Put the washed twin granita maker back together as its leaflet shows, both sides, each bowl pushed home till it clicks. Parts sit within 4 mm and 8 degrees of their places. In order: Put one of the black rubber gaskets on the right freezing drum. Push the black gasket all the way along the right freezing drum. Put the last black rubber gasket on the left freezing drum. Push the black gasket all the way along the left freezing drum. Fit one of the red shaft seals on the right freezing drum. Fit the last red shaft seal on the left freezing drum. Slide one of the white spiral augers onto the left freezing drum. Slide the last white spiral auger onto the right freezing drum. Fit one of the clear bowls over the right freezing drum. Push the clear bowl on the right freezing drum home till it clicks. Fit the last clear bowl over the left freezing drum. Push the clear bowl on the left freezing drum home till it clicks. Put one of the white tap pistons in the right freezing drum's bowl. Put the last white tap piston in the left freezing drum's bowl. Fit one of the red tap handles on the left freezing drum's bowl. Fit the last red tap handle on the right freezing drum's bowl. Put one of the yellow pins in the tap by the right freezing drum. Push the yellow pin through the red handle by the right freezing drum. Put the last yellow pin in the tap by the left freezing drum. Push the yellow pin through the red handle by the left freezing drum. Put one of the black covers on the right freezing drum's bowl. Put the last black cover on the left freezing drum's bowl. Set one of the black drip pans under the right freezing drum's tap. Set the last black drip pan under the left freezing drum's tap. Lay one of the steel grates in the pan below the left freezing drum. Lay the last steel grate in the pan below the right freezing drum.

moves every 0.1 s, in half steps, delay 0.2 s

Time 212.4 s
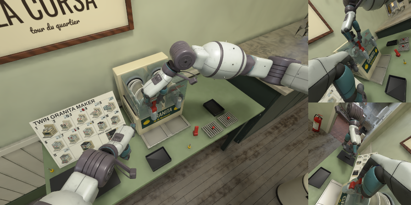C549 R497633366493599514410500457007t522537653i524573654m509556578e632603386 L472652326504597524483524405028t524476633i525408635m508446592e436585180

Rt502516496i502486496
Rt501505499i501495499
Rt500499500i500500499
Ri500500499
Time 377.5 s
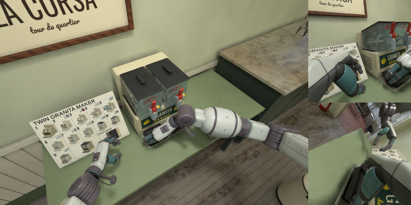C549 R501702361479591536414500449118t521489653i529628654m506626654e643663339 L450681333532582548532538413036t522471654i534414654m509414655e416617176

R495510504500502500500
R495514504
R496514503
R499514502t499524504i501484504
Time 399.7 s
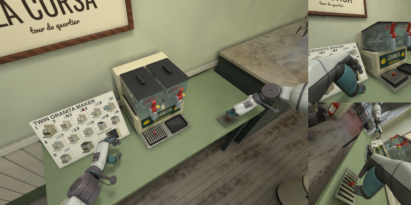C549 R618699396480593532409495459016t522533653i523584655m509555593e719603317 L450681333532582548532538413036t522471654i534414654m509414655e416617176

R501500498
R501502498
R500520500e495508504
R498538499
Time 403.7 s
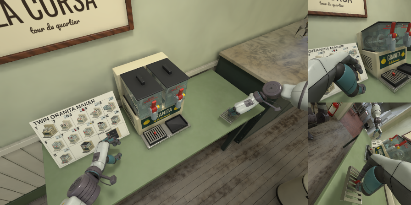C549 R618696396481593532409496459000t520542653i524570655m509556579e719601317 L450681333532582548532538413036t522471654i534414654m509414655e416617176

R500498500t505520494i503481493
hold
R497498498
R479498493
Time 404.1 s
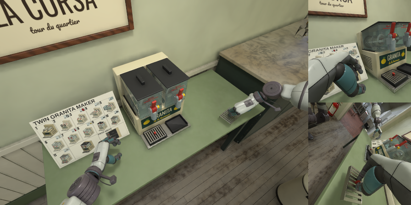C549 R618696396481593532409496459000t520542653i524570655m509556579e719601317 L450681333532582548532538413036t522471654i534414654m509414655e416617176

R455496486500502500500
R429494479499504502500
R412492473501506503500
R402490470
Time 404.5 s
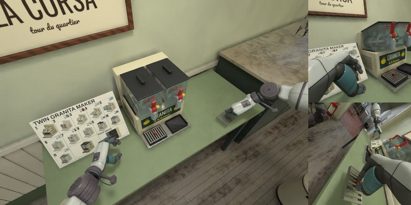C549 R611695394482593532409496460000t520542653i524570655m509556579e718603318 L450681333532582548532538413036t522471654i534414654m509414655e416617176

R401488467500504500500e472548521
R401490467499506502500e468548524
R400490469501506503500e464552523
R400490466501504503500e458558525
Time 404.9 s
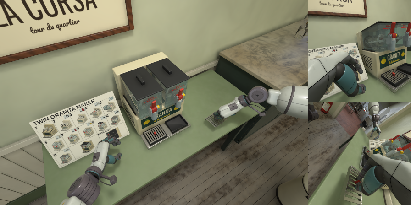C549 R591693387482593532407495463000t520542653i524570655m509556579e714613321 L450681333532582548532538413036t522471654i534414654m509414655e416617176

R401488467501504503500e453558526
R401492467499504502500e449560526
R400488469501506503500t505520494i503481493
R399490468501506503500
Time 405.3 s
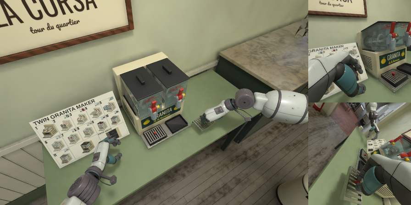C549 R569691381482593533406494467000t520542653i524570655m509556579e705625326 L450682333532582548532538413036t522471654i534414654m509414655e416617176

R399490471501504503500
R401496484503504502500
R408502501509504500500
R428508526513502501500
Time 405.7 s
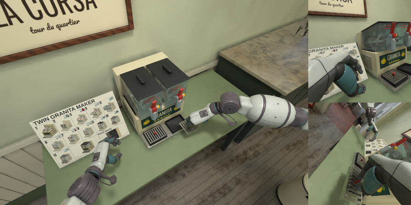C549 R548689375483592534405493470000t520542653i524570655m509556579e691639332 L450681333532582548532538413036t522471654i534414654m509414655e416617176

R451514546515500502500
R468516549515500502500
R477512540513500501500t506520493
R489506524
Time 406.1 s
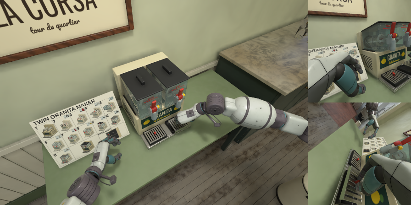C549 R533691381483589542404495471000t520543653i524570655m509556579e676648336 L450682333532582548532538413036t522471654i534414654m509414655e416617176

hold
hold
hold
R501504503504494497500
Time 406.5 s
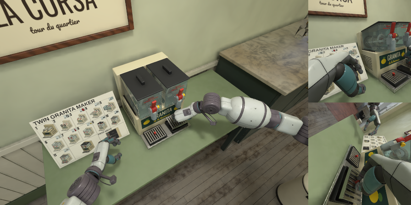C549 R531693385483587546404496471000t521543653i524570655m509556579e672650337 L450681333532582548532538413036t522471654i534414654m509414655e416617176

R500508504506490494500
R500512504503492495500
R499512502
R497510496
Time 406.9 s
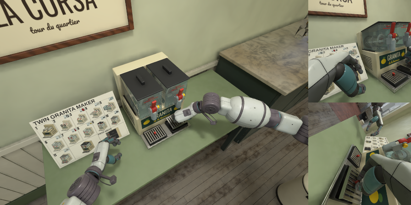C549 R531694386483586548406500467000t521543653i524570655m509556579e672650338 L450681333532582548532538413036t522471654i534414654m509414655e416617176

R497504494
R497504494498500503500
R499502497497500505500
R504504500496500507500
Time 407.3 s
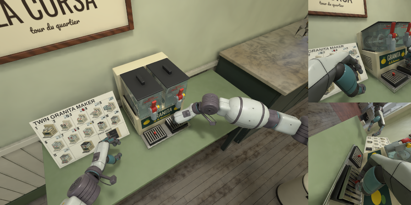C549 R531696386483586547406500466000t521543653i524570655m509556579e671650338 L450681333532582548532538413036t522471654i534414654m509414655e416617176

R506504501495500509500
R505504498
R505504498496500500500
R502504501493500496500
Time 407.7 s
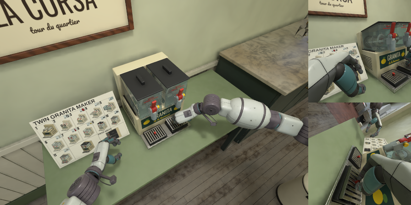C549 R531697385478587544406494466000t521543653i524570655m509556579e673651337 L450681333532582548532538413036t522471654i534414654m509414655e416617176

R500504504490500494500
R497506505486500492500
R496506507488500493500
R497510505493500496500
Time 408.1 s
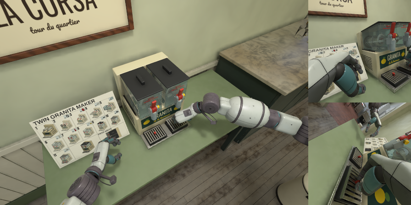C549 R532698385481590539406494466000t521543653i524571655m509556579e672650337 L450681333532582548532538413036t522471654i534414654m509414655e416617176

R498516503
R498518503
R498516503
R499508502
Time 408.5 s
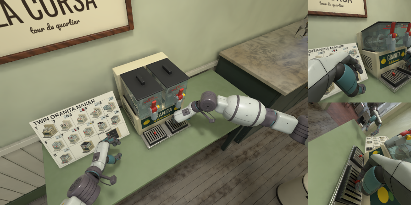C549 R531700386483592535406495466000t521543653i524571655m509556579e669651339 L450681333532582548532538413036t522471654i534414654m509414655e416617176

hold
hold
R500500500t503515496i502485495
Rt501505499i501495499
Rt500499500i500501500
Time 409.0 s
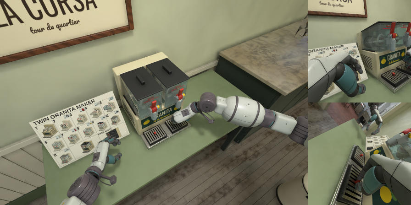C549 R531702386483592535406495467000t521543653i524571655m509556579e668652338 L450681333532582548532538413036t522471654i534414654m509414655e416617176

hold
Ri500501500
Rt501500500
Rt501498500i500503500
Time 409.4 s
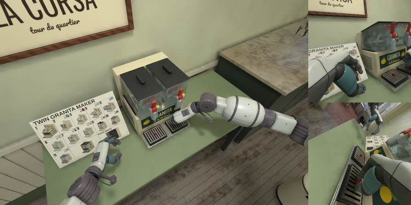C549 R531702386483592535406495467003t521540654i524573656m509556579e668652338 L450681333532582548532538413036t522471654i534414654m509414655e416617176

Rt501494500i499508499m500499503
Rt500491499i498511499m500500505
Rt500494499i499507499m500497507
Rt500498500m500499508
Rt500501500m500501505
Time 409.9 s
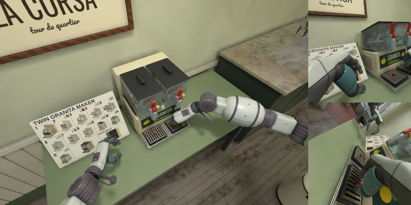C549 R531702386483592535406495467009t522537654i524578655m509555581e668652338 L450681333532582548532538413036t522471654i534414654m509414655e416617176

Rm500502505
Rm500500503
Rm500500503
hold
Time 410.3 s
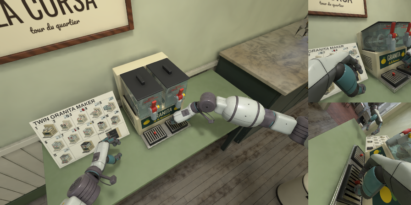C549 R531702386483592535406495467015t522533653i523583655m509555589e668652338 L450681333532582548532538413036t522471654i534414654m509414655e416617176

hold
R505478491 Lt500503500i500496500m500496500
R510458483e519476506 Lt500506500i500493500m500493500
R519454470 Lt500509500i500490500m500490500
R530460455 Lt500509500i500491500m500492500
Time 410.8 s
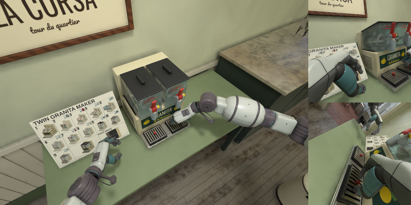C549 R531701386483592535406495466015t522533653i523583655m509555592e669651339 L450682333532582548532538413038t522471654i534413654m509413655e416617176

R547462446 Lm500495500
R563460448t500497500i500503500
R583462471t500493500i499506500
R594462500t500490500i499509500
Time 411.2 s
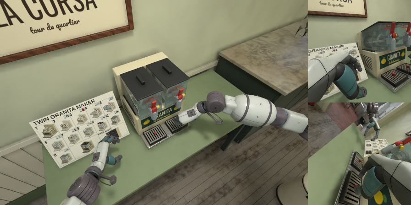C549 R538691377483592536406495467015t522534653i523583655m509555592e678645337 L450682333532582548532538413058t522481654i534402654m509403655e416617176

R599462516t500489500i499510500
R598464521t500491500i499509500
R596464522i499506500
R589466520
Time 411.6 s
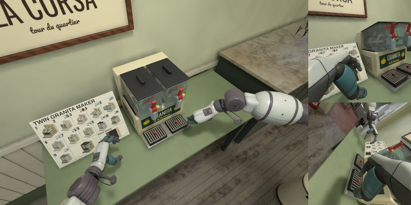C549 R554684374483592536406495467027t522525653i522590655m509555592e696631332 L450681333532582548532538413060t522482654i534402654m509402655e416617176

R574472516
R553480512
R526490508
R507498504
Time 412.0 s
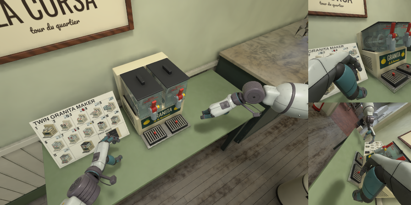C549 R575676379483592535406495467037t521518653i521598655m509555592e710614325 L450681333532582548532538413060t522482654i534402654m509402655e416617176

hold
hold
hold
hold
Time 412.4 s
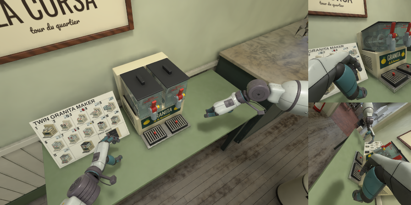C549 R579674380483592535406495467038t521518653i521598655m509555592e712611324 L450682333532582548532538413060t522482654i534402654m509402655e416617176

hold
hold
hold
hold
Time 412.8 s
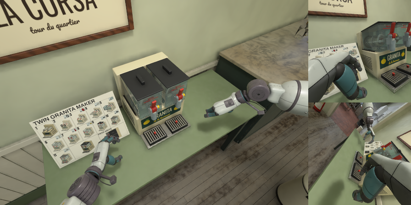C549 R579674380483592535406495467038t521518653i521598655m509555592e712611324 L450681333532582548532538413060t522482654i534402654m509402655e416617176

hold
hold
hold
hold
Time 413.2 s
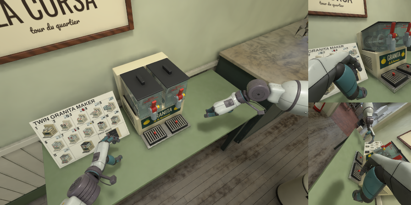C549 R579674380483592535406495467038t521518653i521598655m509555592e712611324 L450681333532582548532538413060t522482654i534402654m509402655e416617176

done
